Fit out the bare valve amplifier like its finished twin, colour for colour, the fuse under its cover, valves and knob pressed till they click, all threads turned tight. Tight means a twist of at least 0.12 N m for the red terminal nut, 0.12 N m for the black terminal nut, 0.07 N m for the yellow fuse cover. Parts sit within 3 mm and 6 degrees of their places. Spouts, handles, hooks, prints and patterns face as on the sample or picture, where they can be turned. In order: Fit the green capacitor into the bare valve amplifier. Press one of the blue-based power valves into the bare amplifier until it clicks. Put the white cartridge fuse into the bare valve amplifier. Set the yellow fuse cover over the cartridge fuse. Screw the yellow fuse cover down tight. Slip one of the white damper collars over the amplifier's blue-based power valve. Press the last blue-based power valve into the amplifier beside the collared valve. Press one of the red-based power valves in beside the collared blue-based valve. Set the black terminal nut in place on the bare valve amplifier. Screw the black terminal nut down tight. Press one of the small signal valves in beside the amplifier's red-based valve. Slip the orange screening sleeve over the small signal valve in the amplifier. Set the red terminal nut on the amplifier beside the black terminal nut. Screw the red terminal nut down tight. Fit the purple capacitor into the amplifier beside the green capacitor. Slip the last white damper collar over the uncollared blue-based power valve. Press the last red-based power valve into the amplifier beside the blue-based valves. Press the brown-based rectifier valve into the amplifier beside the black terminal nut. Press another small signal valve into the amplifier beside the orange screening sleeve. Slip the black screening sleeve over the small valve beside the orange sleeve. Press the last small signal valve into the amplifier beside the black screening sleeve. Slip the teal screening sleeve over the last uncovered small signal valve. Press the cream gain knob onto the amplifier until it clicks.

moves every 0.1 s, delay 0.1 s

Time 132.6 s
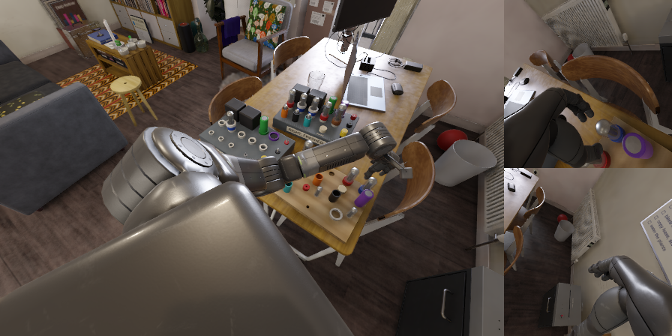C554 R641531254500600500586500551096t515488623i521606624m504606625r487607622l472604602e600523178 L600645343500600500407500464042t515481625i523425625m506424625r490460566l479461560e501614322 E558554

hold
L498499500500500500500
L498499501
hold
L499505501
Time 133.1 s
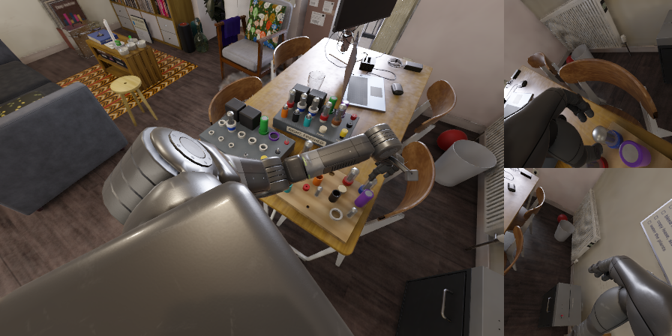C554 R641531254500600500586500551096t515488623i521606624m504606625r487607622l472604602e600523178 L602646341500600500406500465042t515481625i523425625m506424625r490460566l479461560e503614321 E558554

L498513501
L497521500
L497524500t500499500m500501500
L497520500t500493500i500506500m500506500
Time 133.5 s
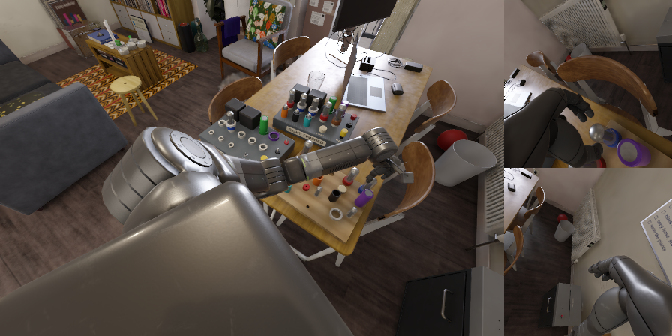C554 R641531254500600500586500551096t515488623i521606624m504606625r487607622l472604602e600523178 L602650342500600500407500465042t515481625i523425625m506424625r490460566l479461560e503615321 E558554

L498512501t500488500i500511500m500512500
L499505500t500498500i500501500m500501500
Lt501487497i499506499m500506498r500500498l500500498
Lt503473490i498512496m499512495r500500497l500500497
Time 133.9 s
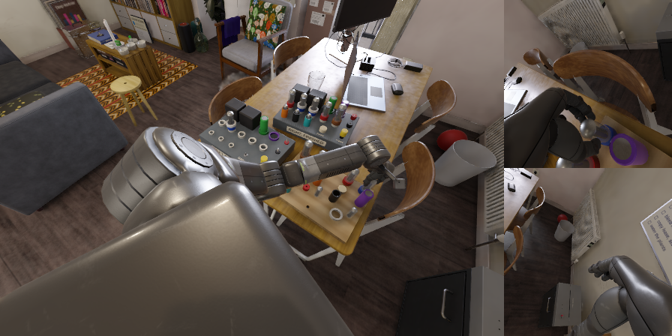C554 R641531254500600500586500551096t515488623i521606624m504606625r487607622l472604602e600523178 L601656342500600500406500465027t515474625i524432626m506432626r490460566l479461560e502616319 E558554

Lt505460482i498521493m499520492r500500497l501500497
L499499500i498522493r500500497l501499497
Lm500519492r500500497
L499492500t504464483m500518492r500500497l500500498
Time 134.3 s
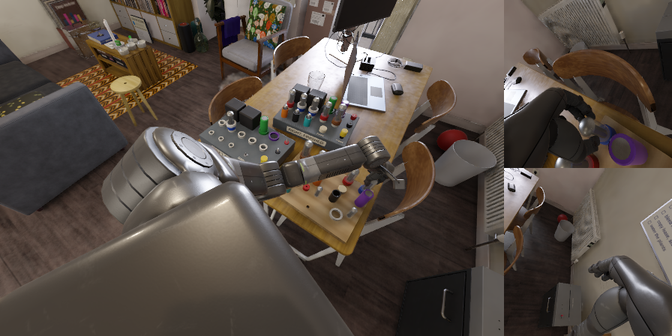C554 R641531254500600500586500551096t515488623i521606624m504606625r487607622l472604602e600523178 L601657342500600500407500464022t516470624i524432625m505434625r490460563l479461556e502616319 E558554

L498482500t503466485i497519494m500517493r500500497l500500498
L497467501t503469487i497517494m499515494l500500498
L495454503t503472489i497516495m499514495r500499497l500499498
L489446506t503474490i497515495m500513495l500499498
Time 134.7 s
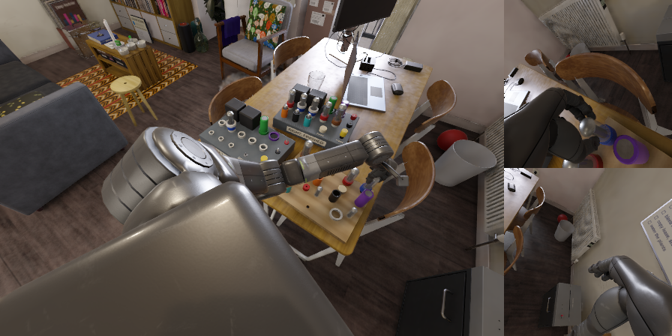C554 R641531254500600500586500551096t515488623i521606624m504606625r487607622l472604602e600523178 L601651342500600500407500464022t515470624i524433625m506434625r490460559l479460554e502615321 E558554

L481445510500499500500t503476491i498514496m500512495
L471455515t502477492i498513496m500511496r500499499l500499499
L462463520500499500500l500499499
L454477524500498500500t502477492r500499499
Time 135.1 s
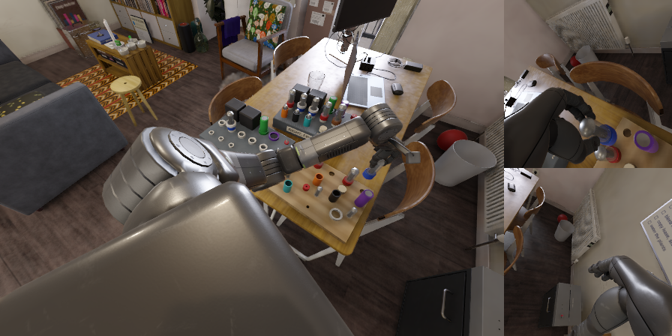C554 R641531254500600500586500551096t515488623i521606624m504606625r487607622l472604602e600523178 L594630346500600500407500463023t515471624i524432625m506434625r490459557l478459552e500612327 E558554

L449488526r499499499
L448498527499498501500r499499499
L448501528499498501500r500499499
L448503527500498501500
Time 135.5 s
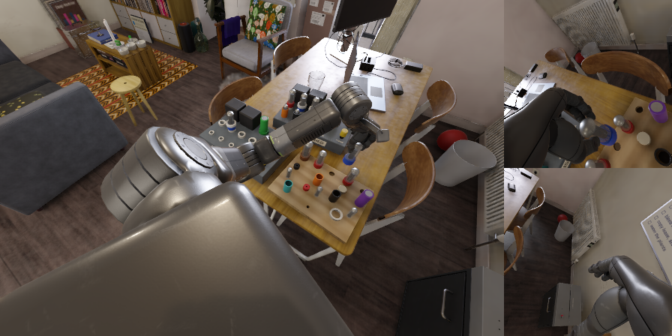C554 R641531254500600500586500551096t515488623i521606624m504606625r487607622l472604602e601523177 L575624356500600500408500461023t515471624i524433625m506434625r490458556l478458551e485613333 E558554

L449504526500498500500
L448504527500498500500
L449503527500498500500
L449503527500498500500
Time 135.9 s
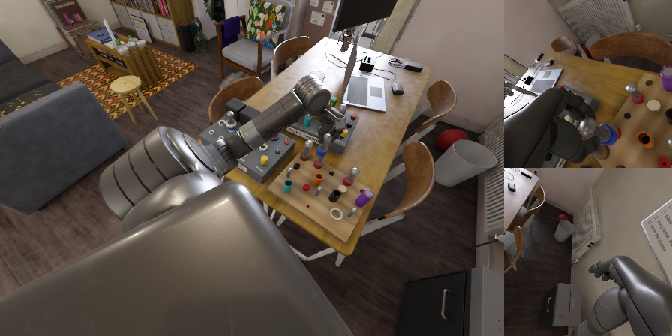C554 R641531254500600500586500551096t515488623i521606624m504606625r487607622l472604602e601523177 L555626368500600500409500459023t515471624i524433625m506434625r490457556l478458551e467613336 E558554

L448504527500497501500
L448503526
L449503526500498500500
L449503526500498500500
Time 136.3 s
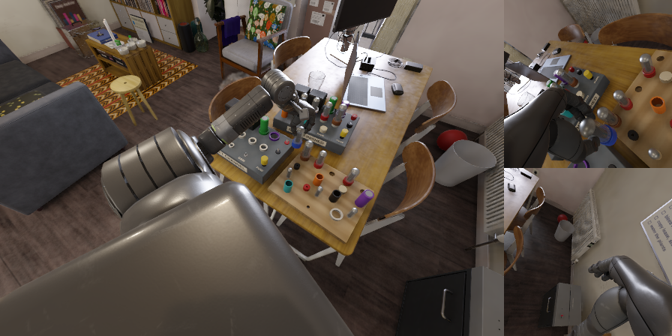C554 R642530255500600500586500551096t515488623i521606624m504606625r487607622l472604602e601523177 L534628380500600500410500456023t515471624i524433625m506434625r490457556l478458551e450610337 E558554

L449504526500497500500
L449503526
L448503527500498501500
L449503527500498501500
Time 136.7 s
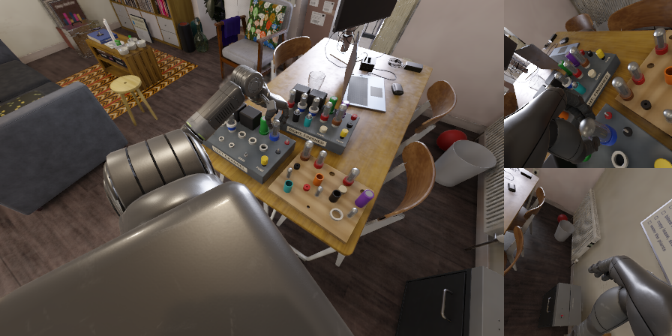C554 R642530255500600500586500551096t515488623i521606624m504606625r487607622l472604602e601523177 L514630391501600499412500453023t515471624i524433625m506434625r490457556l478458551e437607334 E558554

L449505526500497501500
L453506524
L457507522501498500500
L468508516
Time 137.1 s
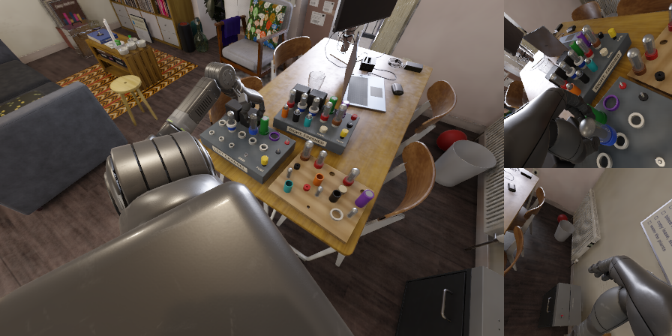C554 R642530255500600500586500551096t515488623i521606624m504606625r487607622l472604602e601523177 L494632403500600499413500450023t515471624i524433625m506434625r490457556l478458551e430604332 E558554

L479509510
L489508505
L496505501
L500502499
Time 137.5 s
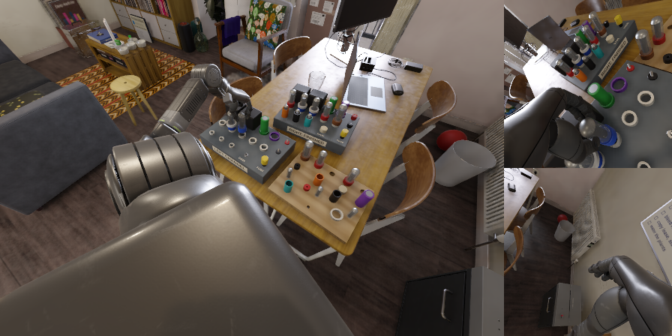C554 R642530254500600500586500551096t515488623i521606624m504606625r487607622l472604602e601523177 L484636408500600500414500449023t515471624i524433625m506434625r490457556l478458551e428604331 E558554

hold
hold
L500499499
L500501500
L500504500t502472489i498516495m500514494
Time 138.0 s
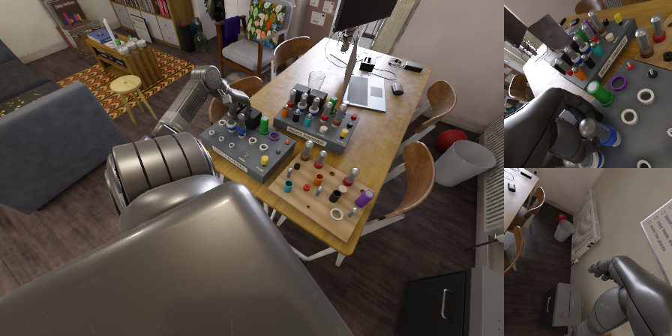C554 R642530254500600500586500551096t515488623i521606624m504606625r487607622l472604602e601523177 L484637408500600500414500449023t515471624i524433625m506434625r490457556l478458551e428604331 E558554

L500506500t504464484i497520493m500517492
L500506499t504463483i497521493m500518492
L500505499t504461482i497523492m499520491
L500504499
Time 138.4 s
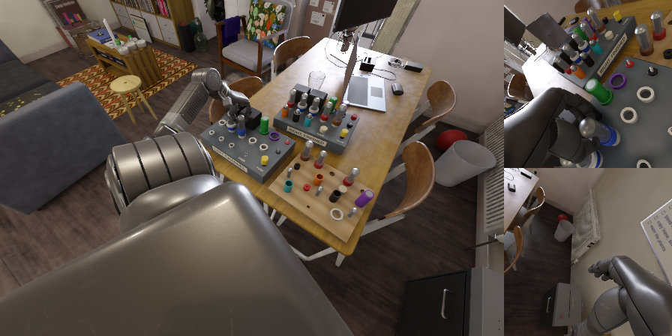C554 R642530254500600500586500551096t515488623i521606624m504606625r487607622l472604602e601523177 L484639409500600500414500449022t515471624i524433625m507434625r490457556l478458551e429605331 E558554

L500507498t505461482
L499510498i496521492
L498512498t506462483i496520493m499518492
L497514498t506463484
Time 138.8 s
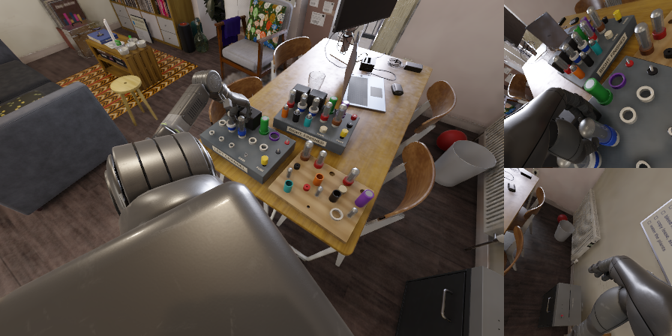C554 R642530255500600500586500551096t515488623i521606624m504606625r487607622l472604602e601523178 L484641409501600501414501449022t513471624i525434625m506434625r490457556l478458551e429605331 E558554

L498517497499499500500
L498517498
Lt506464484i497519494
hold
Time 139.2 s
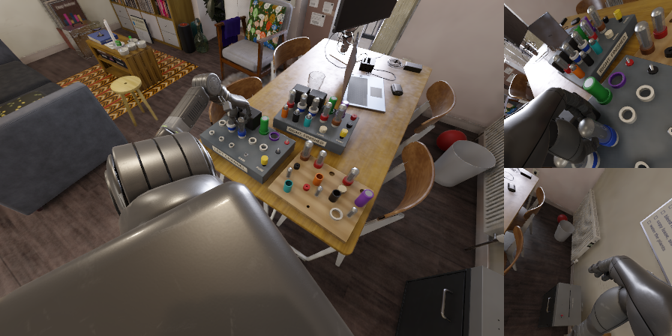C554 R642531255500600500586500551096t515488623i521606624m504606625r487607622l472604602e601523179 L484642410502600502414502449022t513471624i524434625m506434624r490457556l478458551e429606330 E558554

Lt506463483
Li497520493
hold
L498512498t503480494i499510498m500510497
L500504499499500500500t500501500i500501500m500501500
L500500499500500500500i500499500m500499500
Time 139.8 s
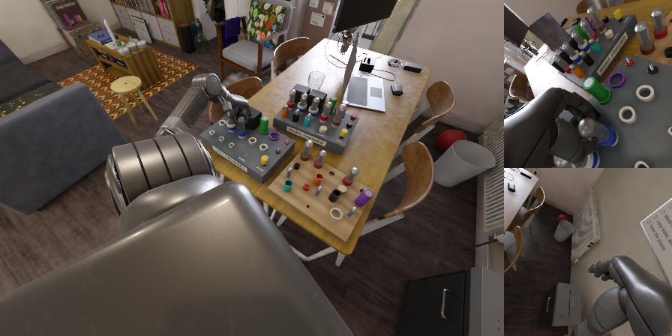C554 R642531255500600500586500551096t515488623i521606624m504606625r487607622l472604602e601523179 L484642409502600502414502449022t513471624i524433626m506433625r490457556l478458551e429606330 E558554

L500500499t500501500i499499500m500499500
L500499499t500501500i500498500m500498500
Lt500502500i500498500m500498500
L500492499t501509500i500493500m500492500r500500503l500501503
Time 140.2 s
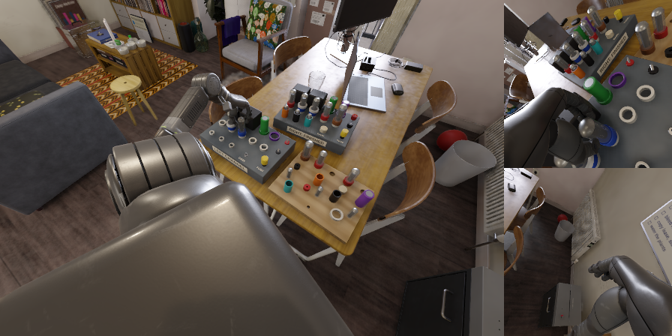C554 R642530255500600500586500551096t515488623i521606624m504606625r487607622l472604602e601523177 L484642408502600502414503449028t513474624i524430626m506431625r490457556l478458551e429606329 E558554

L500482499t501508500r500501503
L507472496t501505500r500502507l501502505
L520468491t501502500i500499499m501499500r500501504l500501503e504496507
L534474486r500500504l500500503
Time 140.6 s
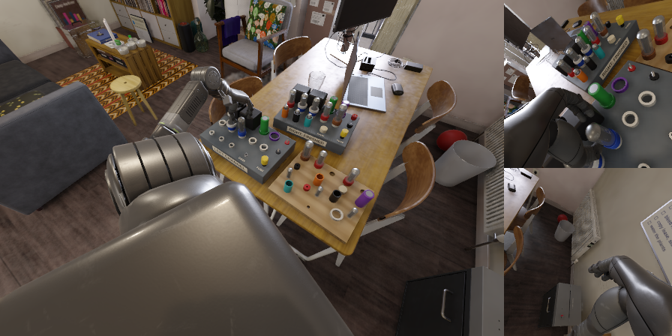C554 R642530255500600500586500551096t515488623i521606624m504606625r487607622l472604602e601523177 L486635408502600502414502449042t514481624i524424626m506424625r490459561l478460555e428605330 E558554

L546488481i500501500r500500502l500500502
L553502478499500501500r500500502
L554508478r500500502l501500501
L554510478l501500501
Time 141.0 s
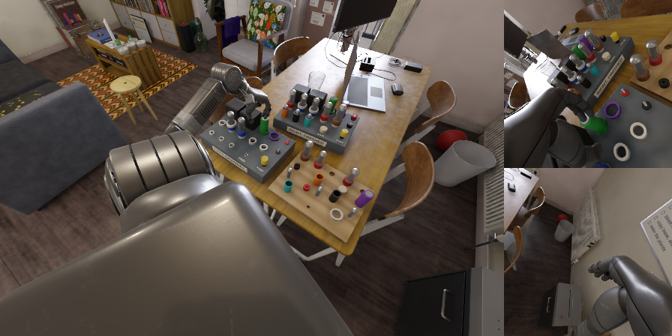C554 R642531254500600500586500551096t515488623i521606624m504606625r487607622l472604602e601523177 L504632400501600501414501449042t515482624i524425625m507424625r490459564l478460558e433606333 E558554

L553511478
L554511477r500501501l500501501
L553511478
L553511478500500500500
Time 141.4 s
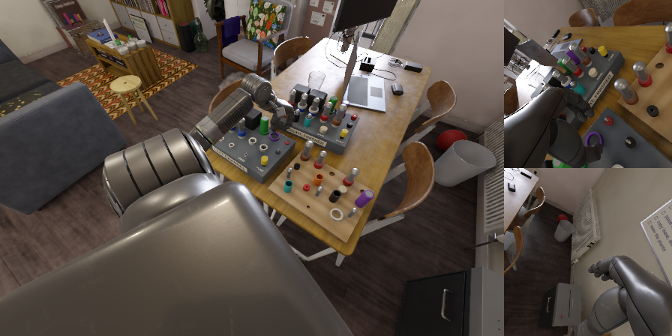C554 R642531255500600500586500551096t515488623i521606624m504606625r487607622l472604602e601523177 L525636391501600501414501449042t515482624i524425625m507424625r490460566l479461559e443610334 E558554

L553511478
L552511478
L552511477499500500500
L548510479
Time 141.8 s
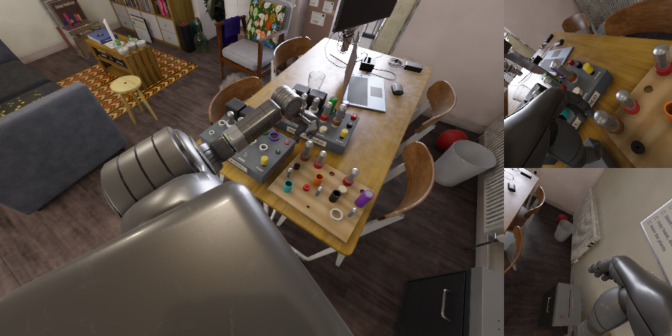C554 R642531255500600500586500551096t515488623i521606624m504606625r487607622l472604602e601523177 L547641382500600500414500449042t515482624i524425625m507424625r490460566l478461559e458614334 E558554

L543509481
L533507486
L523504490
L512502494
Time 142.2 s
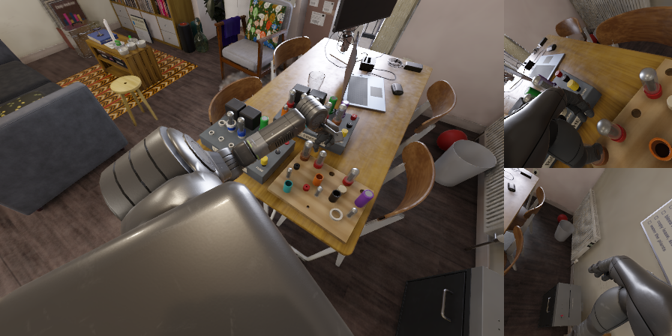C554 R641531255500600500586500551096t515488623i521606624m504606625r487607622l472604602e601523177 L562645375500600499414499449042t515482624i524425625m507424625r490460566l478461559e472617332 E558554

L504500497
hold
hold
hold
hold
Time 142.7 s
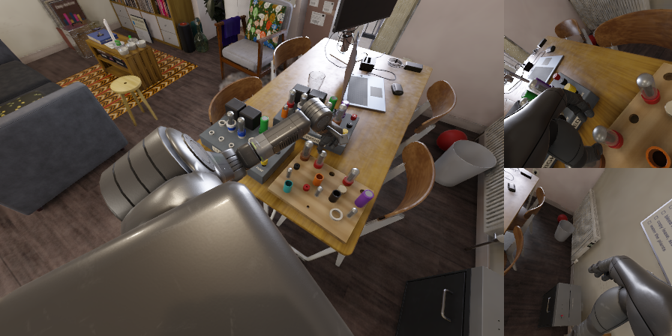C554 R641531254500600500586500551096t515488623i521606624m504606625r487607622l472604602e601523177 L565646374500600500414500449042t515482624i524425625m507424625r490460566l478461559e475617331 E558554

L498500501
hold
L498499500
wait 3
L499508499
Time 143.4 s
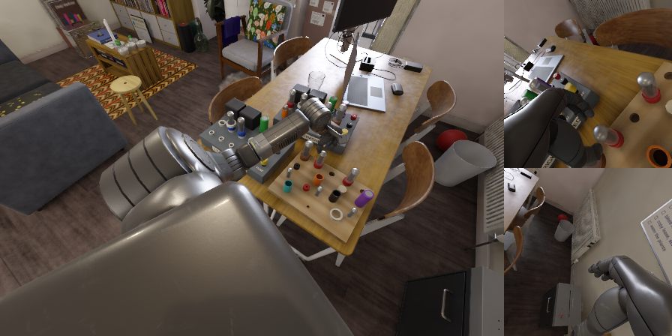C554 R641531254500600500586500551096t515488623i521606624m504606625r487607622l472604602e601523177 L564646374500600500414500449042t515482624i524425625m507424625r490460566l478461559e475617331 E558554

L499517499
L499523498
L499521499t500498500i500503500m500502500
L499516499t500492500i500508500m500508500
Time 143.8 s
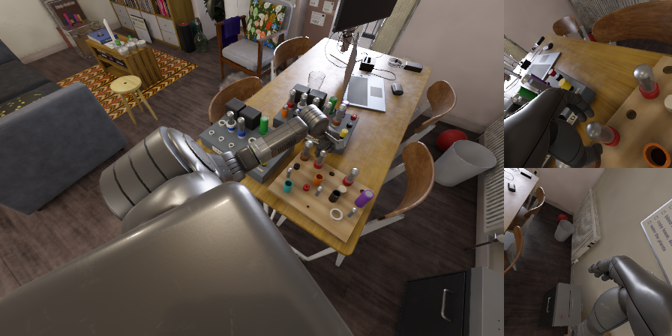C554 R641531255500600500586500551096t515488623i521606624m504606625r487607622l472604602e601523177 L564653374500600500414500449042t515482624i524425625m507424625r490460566l478461559e474618329 E558554

L500509499t500489500i500511500m500512500
L500503499t500490500i500505500
Lt500497500i500502500
L499500499t501494499i499505499m499503499
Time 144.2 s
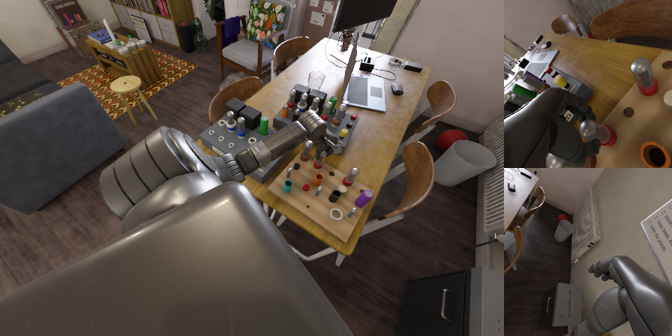C554 R641531255500600500586500551096t515488623i521606624m504606625r487607622l472604602e601523177 L564657374500600500414500449026t515474625i524433626m507433626r490460566l478461559e474619328 E558554

Lt502479493i498512496m499510495r500500498l501499498
Lt504466486i497518494m499516492r500500497
L499498499t504468487r500500497l501500497
L499489500t504468487i498518494m499516493r500500497l500500498
L499477500t503469488m499516494r500500497l500500498e503498503
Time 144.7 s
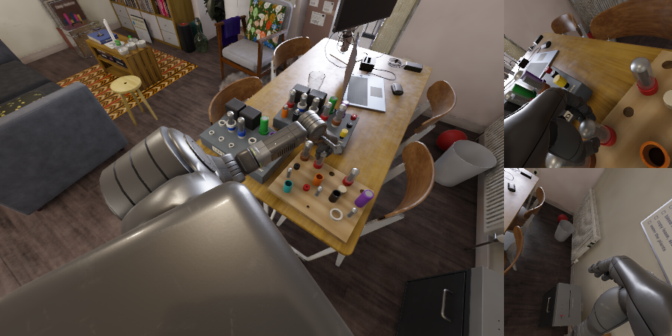C554 R642531255500600500586500551096t515488623i521606624m504606625r487607622l472604602e601523177 L564657374500600500414500449022t515472624i524435625m506435625r490460563l479460557e474619328 E558554

L498462501t503472489i498517495m500514494r500500497l500500498
L496451501t503475491i497515496m500513495r500500497l500499498
L492444504500499500500t502477492i497513496m500512496l500499498
L487444506500498501500t502480493i497511496m500510496r500499497l500499498
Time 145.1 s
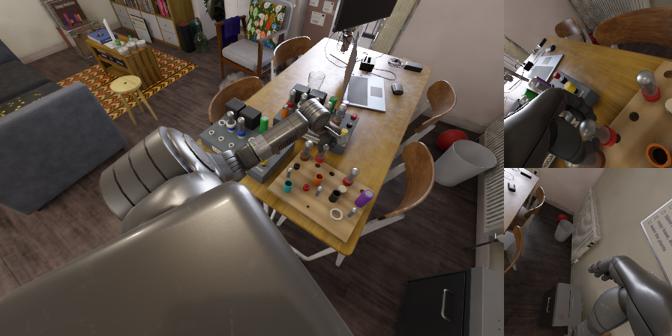C554 R641531254500600500586500551096t515488623i521606624m504606625r487607622l472604602e601523177 L564644375500600500414500448022t515472624i525435626m506435625r491460560l479460554e474617331 E558554

L480446510500497500500t502482495i498511497m500509497l500499498
L473451513500496500500t502483495i499509497m500508497l500499498
L464459516500495500500r499499499
L458468519500495500500
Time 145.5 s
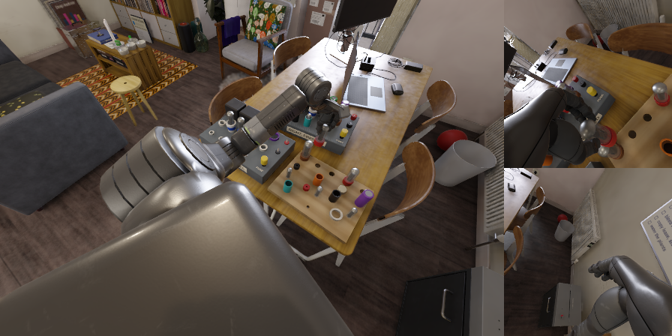C554 R641531254500600500586500551096t515488623i521606624m504606625r487607622l472604602e601523177 L556623379500600500416500445023t515473624i524435626m506435625r491459557l478458552e473611338 E558554

L452478522499494500500t502480494i498511497m500509496r499498499
L451486523499493501500t502478493i498512497m500511496
L449491524500493501500t502476492i498513496
L449492524500493501500
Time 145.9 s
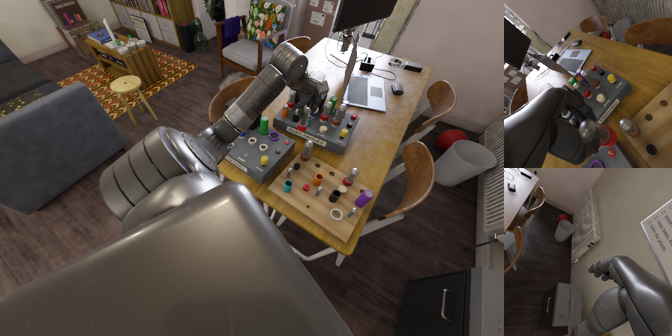C554 R641531254500600500586500551096t515488623i521606624m504606625r487607622l472604602e601523177 L539613388500600499421500438023t515473624i524435626m507435625r490457556l478458551e462607342 E558554

L448493524500493500500t502477493
L449493524500492500500t502478493i498512496e476497496
L449493524500492500500
L449493523500493501500t502479494i498511497m499510496
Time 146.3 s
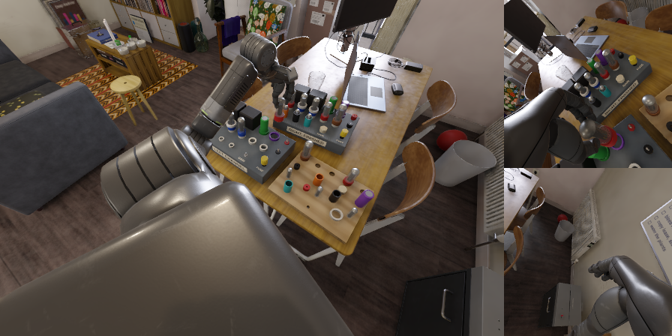C554 R642531255500600500586500551096t515488623i521606624m504606625r487607622l472604602e601523177 L518611398500600500428500430023t514473624i524436625m507435625r490457556l478458551e451605341 E558554

L449493524501493501500t502480494
L449492524501493501500i498510497m499509496
L449492524500492500500
L449493524500492500500
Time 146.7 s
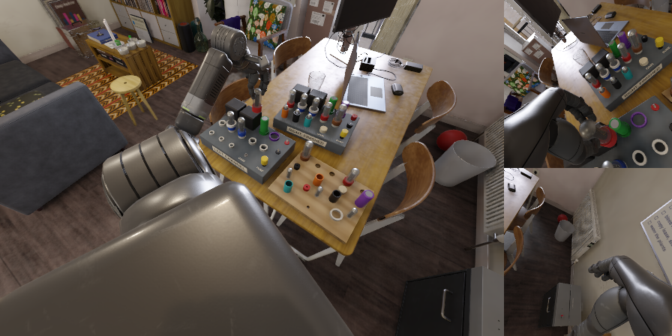C554 R642531255500600500586500551096t515488623i521606624m504606625r487607622l472604602e601523177 L498608409500600500435500424023t515473624i524435626m506435625r490457556l478458551e443603340 E558554

L450497523500493501500
L450502523501493501500
L453513521501493501500
L458524519500494500500
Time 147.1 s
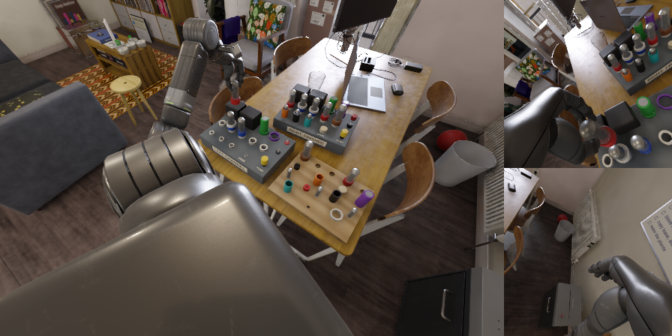C554 R642531254500600500586500551096t515488623i521606624m504606625r487607622l472604602e601523177 L478608419500600499444500417023t515473624i524435626m506435625r490457556l478458551e438600341 E558554

L466537515500495500500
L476545511500496501500
L486546506
L493540503501499501500
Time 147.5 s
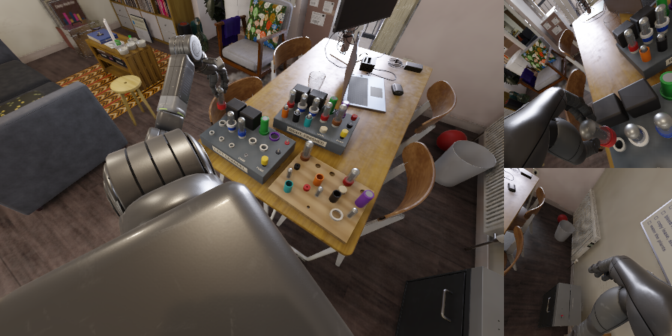C554 R642531254500600500586500551096t515488623i521606624m504606625r487607622l472604602e601523177 L463622427500600499450499413023t515473624i524435626m506435625r490457556l478458551e436603337 E558554

L497531500
L499522499
L500511499t503479494i498511497
L500505499
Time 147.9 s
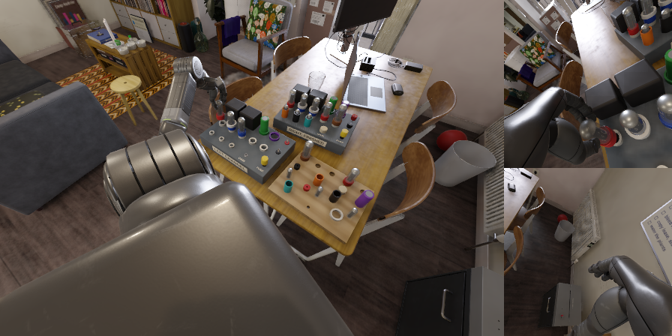C554 R642531254500600500586500551096t515488623i521606624m504606625r487607622l472604602e601523177 L461636428500600500451499413023t515473624i524435626m506435625r490457556l478458551e437607334 E558554

hold
hold
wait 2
Lt502480494m500509497
L501498499
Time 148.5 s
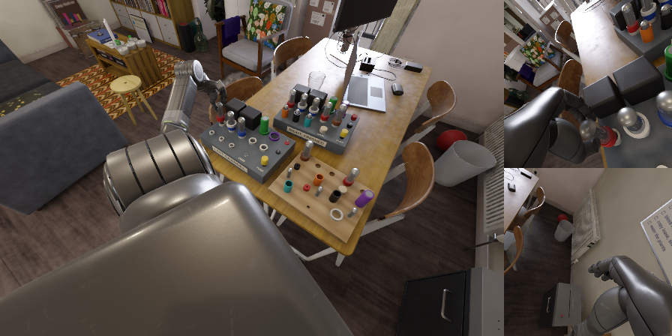C554 R642531254500600500586500551096t515488623i521606624m504606625r487607622l472604602e601523177 L461637428500600500451500413023t515473624i524435626m506435625r490457556l478458551e437607334 E558554

L502498498
hold
Lt501481495
Lm500508497
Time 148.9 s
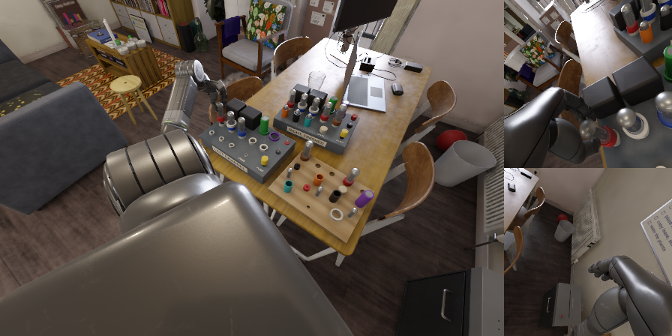C554 R642531254500600500586500551096t515488623i521606624m504606625r487607622l472604602e601523177 L461637428499600500451500413023t515473624i524435626m506435625r490457556l478458551e437607334 E558554

hold
L500498499500500499500t502482495i498510497
L500499500500500498500
L501501501500500497500t502478493i498512496m499509496
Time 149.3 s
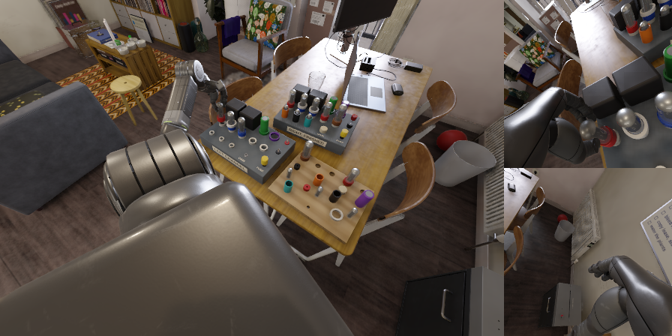C554 R642531254500600500586500551096t515488623i521606624m504606625r487607622l472604602e601523177 L461637428500600500451500413023t514473624i524435626m507435625r490457556l478458551e437607334 E558554

L501504501t504468487i497517494m499515494
L500505500t504466486i497518493m499516493
L500505499t505464485i497520493m500517493
L500505498m500518493
